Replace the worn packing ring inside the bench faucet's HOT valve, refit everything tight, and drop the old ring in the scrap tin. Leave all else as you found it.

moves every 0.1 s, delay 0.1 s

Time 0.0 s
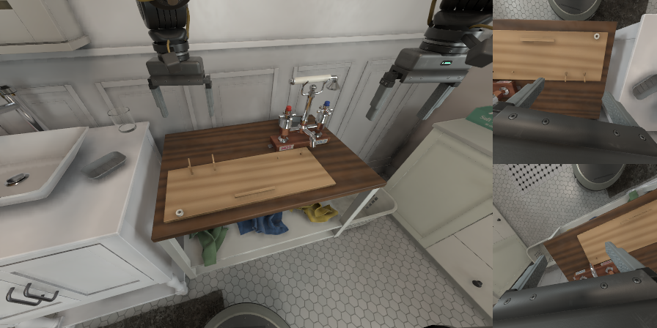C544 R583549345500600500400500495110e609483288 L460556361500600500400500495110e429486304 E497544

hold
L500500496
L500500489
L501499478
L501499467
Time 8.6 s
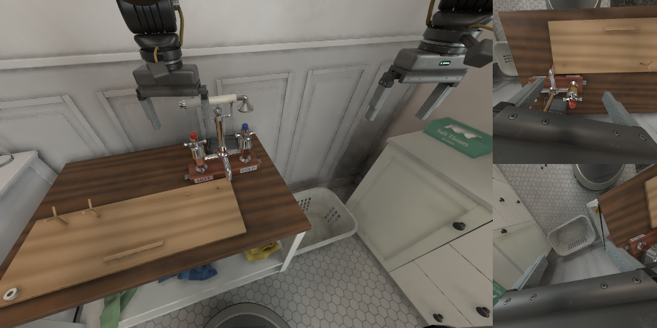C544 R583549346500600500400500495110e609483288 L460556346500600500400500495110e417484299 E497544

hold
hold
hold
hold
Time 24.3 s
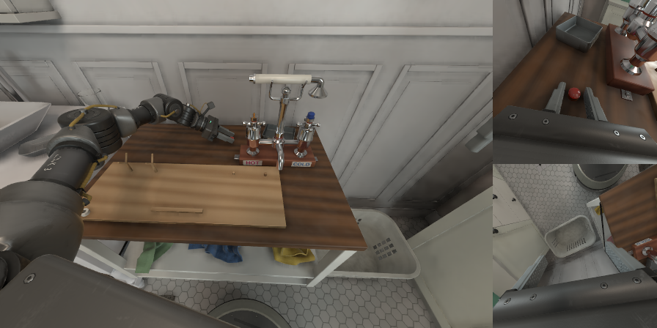C544 R614549313500600500404500527110e620482250 L484611411585553504505500400036e403560346 E516544

L500496500
L500490500
L500478499500503500500
L501464497500508500500
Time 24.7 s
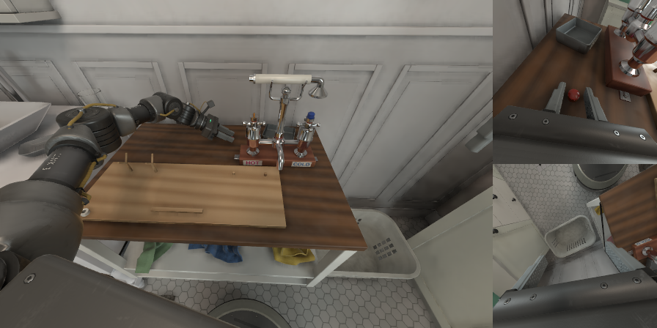C544 R614549313500600500404500527110e620482250 L484608411585553503504500400036e403558346 E516544

L502452495500514500500
L504447493500518501500
L505446491500520501500
L507448490500521500500
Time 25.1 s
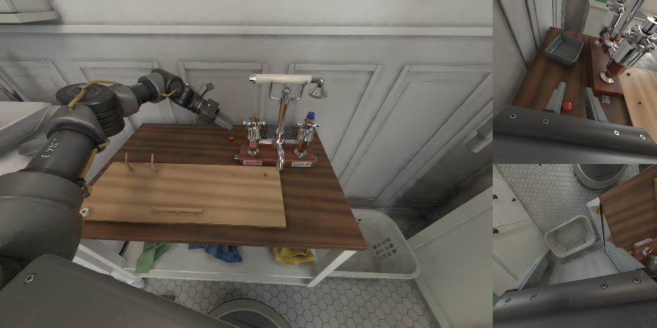C544 R614549313500600500404500527110e620482250 L484591409584553488486500401036e410547348 E516544

L508452487499521500500
L509457485500521500500
L513459480500521500504
L519459474500521500500
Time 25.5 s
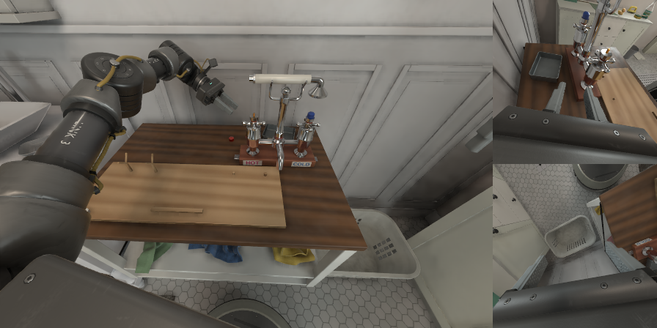C544 R614549313500600500404500527110e620482250 L487573404578553466460500409036e428534350 E516544

L526462467499521500500
L531471461499521500500
L533483459500521500500
L531495462500519500500
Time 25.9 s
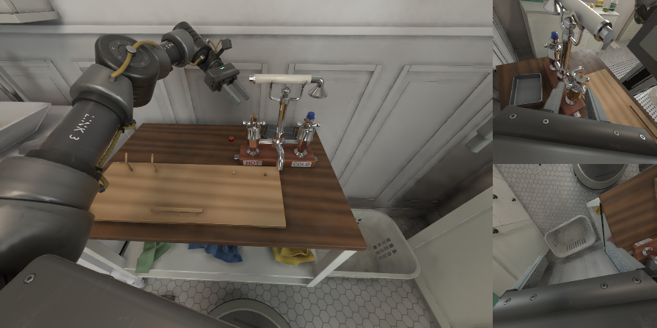C544 R614549313500600500404500527110e620482250 L499560389563553443433500426040e440525348 E516544

L523504471500515500500
L513510483499510500500
L505510493500506500500
L501507498
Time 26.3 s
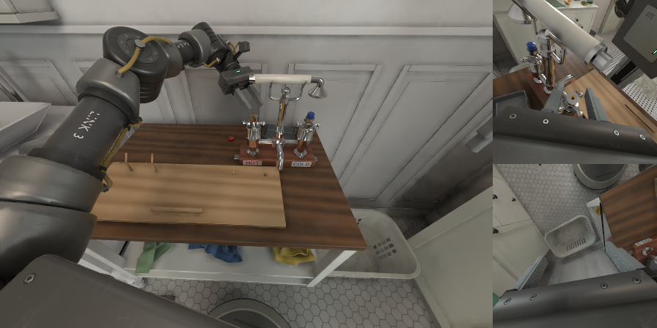C544 R614549313500600500404500527110e620482250 L506562381553553434422499437040e445525348 E516544

hold
hold
hold
hold
hold
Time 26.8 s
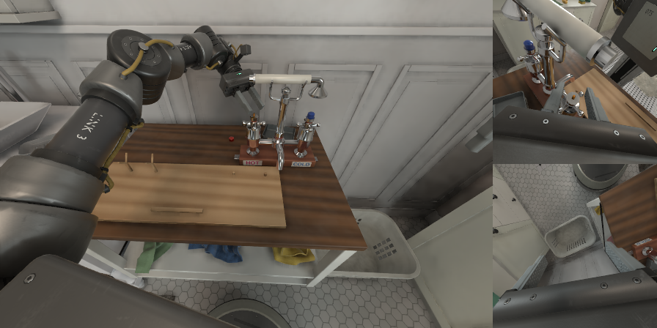C544 R614549313500600500404500527110e620482250 L506563381553553434422499437040e445526348 E516544

hold
L500501500
hold
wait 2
L499505499
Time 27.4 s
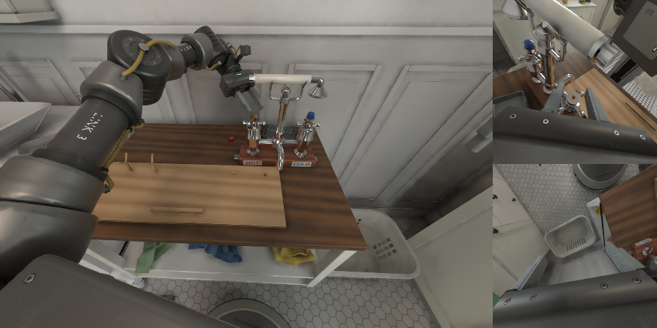C544 R614549313500600500404500527110e620482250 L506563381553553434422499437040e445526348 E516544

L498511498500500499500
L498515499
L499514500
L500509500
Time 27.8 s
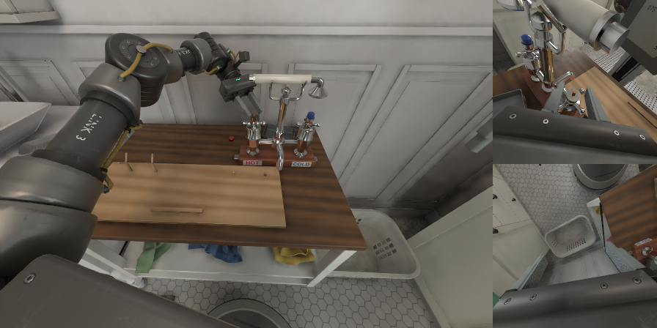C544 R614549313500600500404500527110e620482250 L505568381553553434422500437040e444528349 E516544

hold
hold
L500500500500500500470
hold
L500500500
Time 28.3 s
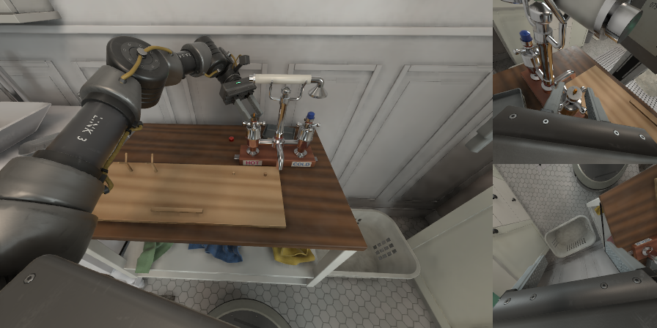C544 R614549313500600500404500527110e620483250 L505569381553553434422500437040e443528349 E516544

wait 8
L501499499
hold
hold
hold
L501499500500491500500
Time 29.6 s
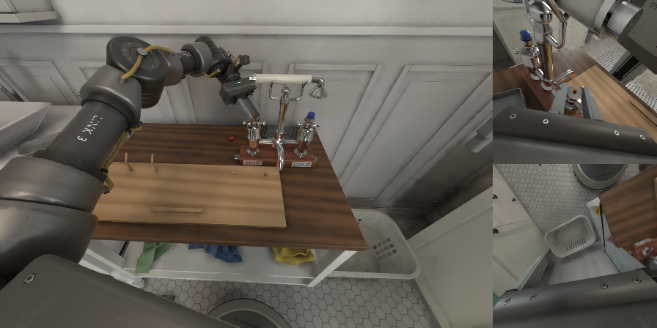C544 R614549313500600500404500527110e620482250 L505569381553553434422500437027e443528349 E516544

L502499501500480500500
L503500501500468500500
L503501501500460500500
L502501502500455501500
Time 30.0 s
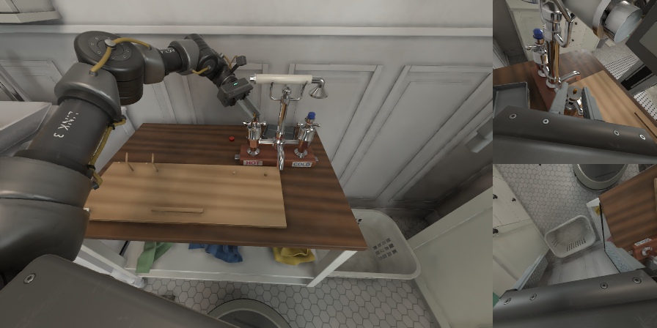C544 R614549313500600500404500527110e620483250 L506569381567552447438500421027e429526348 E516544

L501500503500452501500
R502501500 L501500504500450501500e440520481
L499500504500446500500e457508482
R501501501 L499500504500446500500e480494489
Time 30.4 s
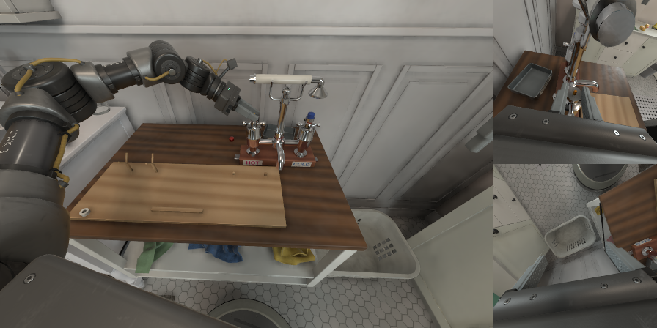C544 R614549313500600500404500527110e620483250 L507569383584553504505500400025e395536341 E516544

L498500503500446500500e506478498
L497500502499449501500
L498500501499454500500
R500499500 L497500500500458500500e576447507
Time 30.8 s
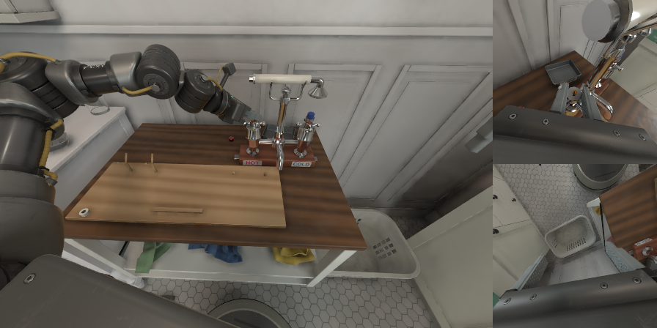C544 R614549313500600500404500527110e620483250 L506569384566554553563500422025e398529341 E516544

R499499500 L498499499500464500500e583442498
L498499499501470500513e580444488
L498498498501480500500e557460486
R500499498 L499498498
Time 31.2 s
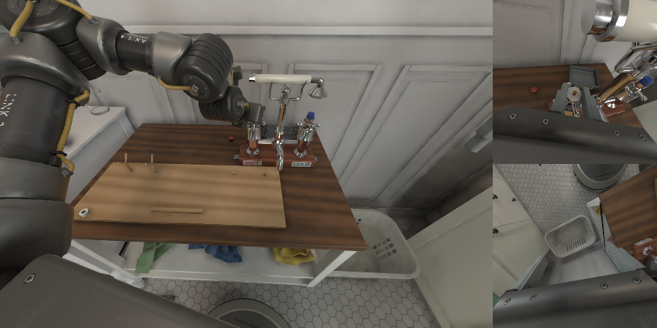C544 R614549313500600500404500527110e620483250 L505569384532553578593499462025e427509341 E516544

hold
hold
R499500501 L500501500500507501500
L502501500499516501500
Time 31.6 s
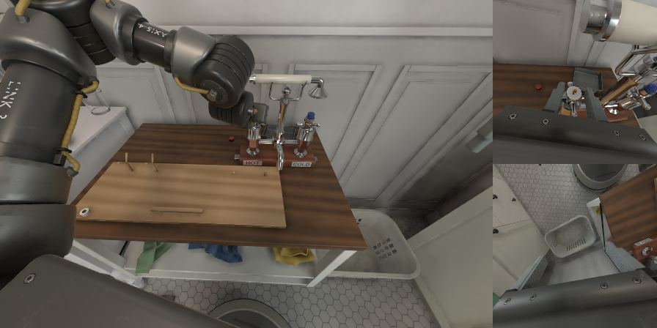C544 R614549313500600500404500527110e620483250 L505569384526553581595499470038e434504339 E516544

L502502499499526500500
L500501499499534499500
L499500499500541499500e416552496
L501499499500548499500
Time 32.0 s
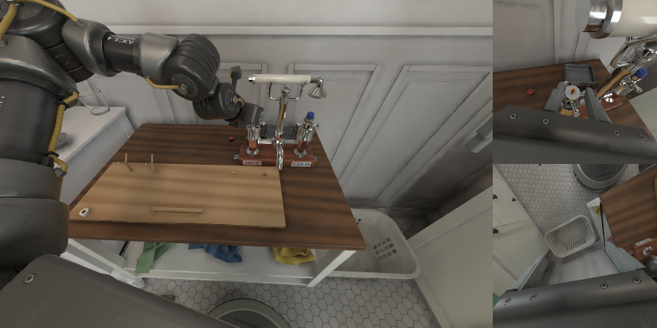C544 R614549313500600500404500527110e620483250 L506569383547555569583500444038e413515341 E516544

L503498498501553499500
L502497497501557498500
L501498497501557498500
L499500497500556498500
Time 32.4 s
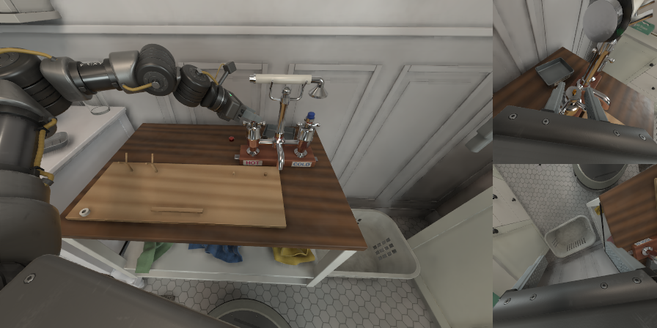C544 R614549313500600500404500527110e620483250 L506569383582554518522500402038e395532340 E516544

L500501496500554499500
L500500496499551499500
L500498496499549499500
L500498497500543500500
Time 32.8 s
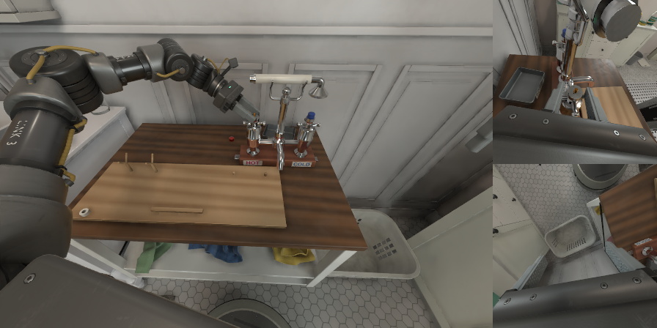C544 R614549313500600500404500527110e620482250 L506569382578553467461500408038e412529346 E516544

L499497497501535500472
L499499497500523501500
hold
L499500499500503500500
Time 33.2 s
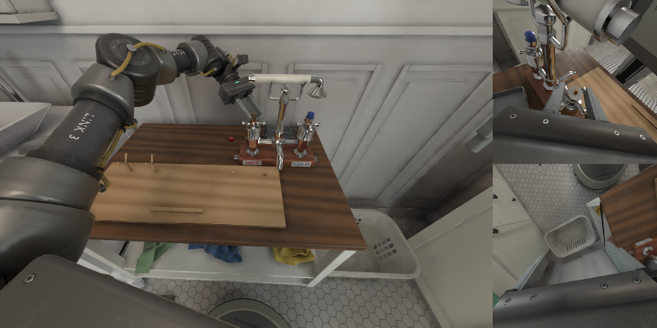C544 R614549313500600500404500527110e619482250 L505569381553553434422500437027e443528349 E516544

hold
L500500501500494500500
L501501501500485500500
L502501502500473500500
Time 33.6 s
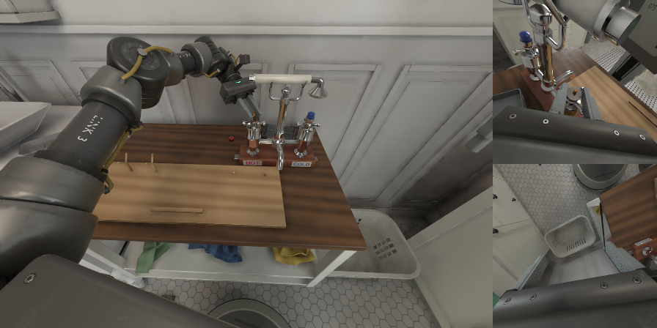C544 R614549313500600500404500527110e620483250 L505569381554553434423500436026e442528349 E516544

L502502502500462500500
L501502503501454501500e404518487
L499502504501451501500
L499501505500449502500e432516479
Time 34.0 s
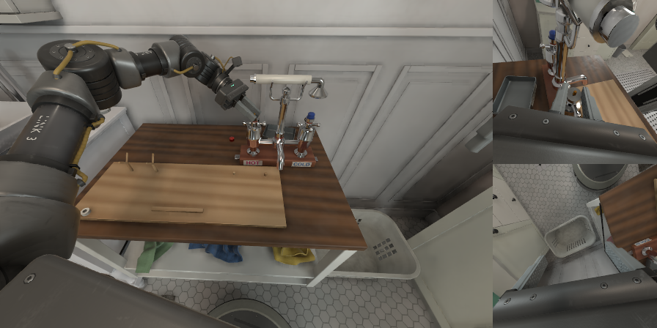C544 R614549313500600500404500527110e620483251 L507569382578552465459500409025e414529347 E516544

L498501504500447501500e451504479
L498501504499445501500e474490485
L497501503499445501500e500478494
L497501502499446501500
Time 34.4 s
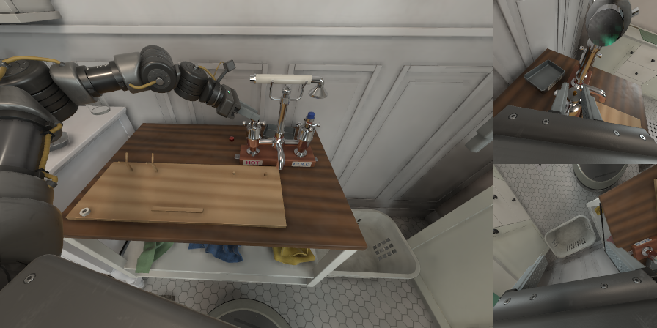C544 R614549313500600500404500527110e620483250 L507569383582553523527500404025e394532340 E516544

L497501501499450501500
L497501500499456500500
R499499500 L497500499500463500500e581450501
L498500498500469500500e581450491
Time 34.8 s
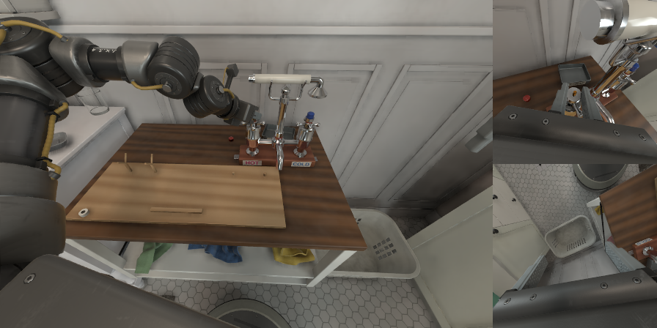C544 R614549313500600500404500527110e619482250 L505569384549554569581500442025e410517341 E516544

L498499498501478500500e563460486
R500499498
hold
R499499499
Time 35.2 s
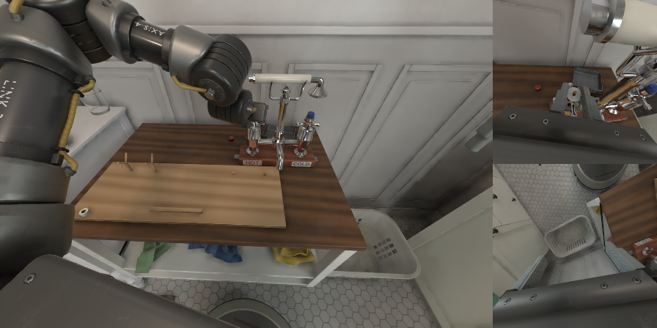C544 R614549313500600500404500527110e619482250 L504568385526553581595499470025e433503338 E516544

hold
L500499499
hold
hold
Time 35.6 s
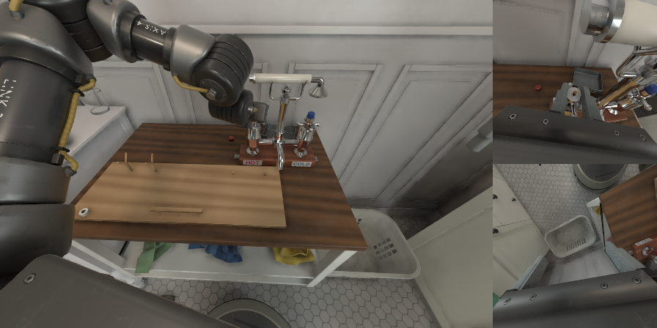C544 R614549313500600500404500527110e620482250 L505568385526553581595499470025e434503338 E516544

hold
L500499499500500500513
hold
hold
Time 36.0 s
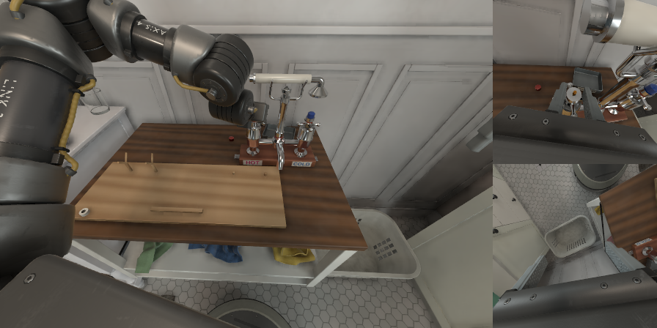C544 R614549313500600500404500527110e620482250 L505568384526553581595499470037e434503338 E516544

hold
hold
L500501499500507500500
L501501498500516500500
L500501498499527500500
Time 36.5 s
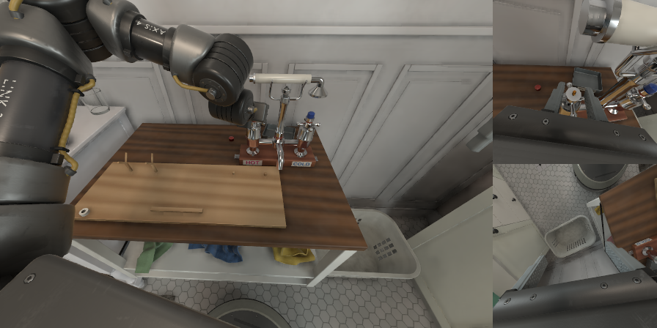C544 R614549313500600500404499527110e619482250 L505568384530553579593500464038e427506339 E516544

L500501498499535500500
L500500499500542500500e418552497
L502499498501549499500
L503497498501554498500
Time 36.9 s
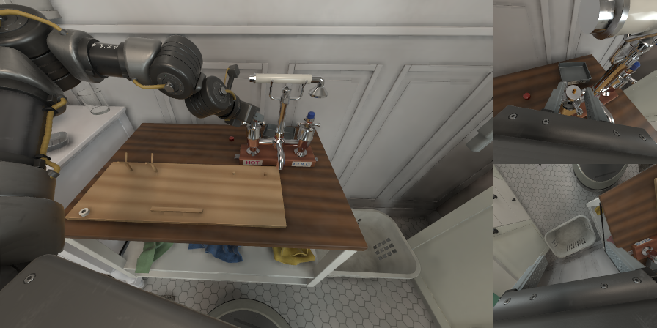C544 R614549313500600500404500527110e620482250 L506569383562555556568500426038e399523339 E516544

L501497497501556498500
L500498497501556498500e510511508
L500499496500556499500
L500500496500555499500
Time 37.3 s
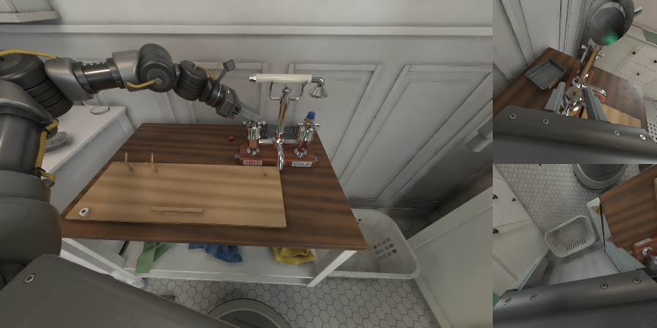C544 R614549313500600500404500527110e620482250 L506569382584554501502500400038e399530341 E516544

L500500495499554499500
L499500496499550499500
R500500500 L499498497500542500500
L499498497500532500472
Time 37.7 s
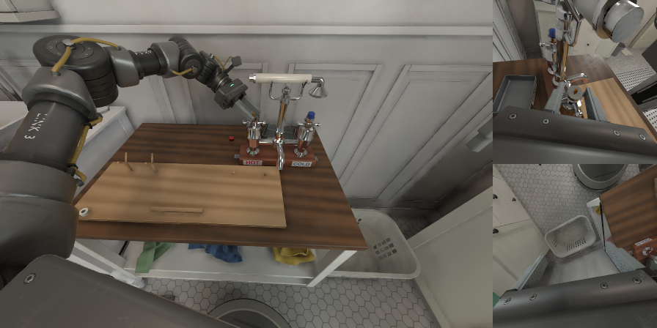C544 R614549313500600500404500527110e620482250 L506569381570552452444500417038e423526347 E516544

L499499497500519501500
hold
hold
L500500500500499500500
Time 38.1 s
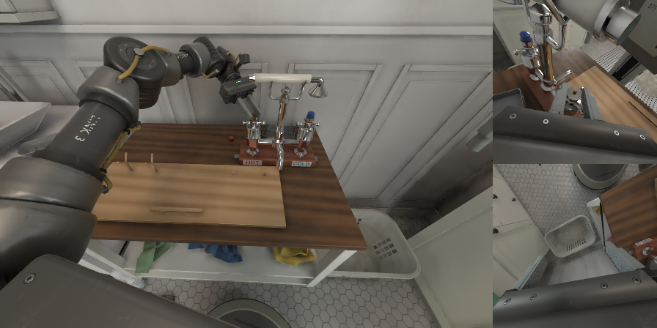C544 R614549313500600500404500527110e619482250 L505568381553553433422500438026e443528349 E516544

L501500501500491500500
L501500501500482500500
L502501502500468500500
L502501503500458500500
